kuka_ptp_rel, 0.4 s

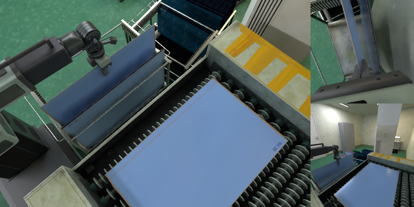R joints -86 131 0 -90 -4, 91 650 859, 0 0 -100, 100 0 0, 2. Torso joints 615. Camera 663 463 1737, -31 26 -91, 68 73 -2

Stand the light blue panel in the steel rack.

GRIP(3.3)
SET_torso({t1 -39.6})
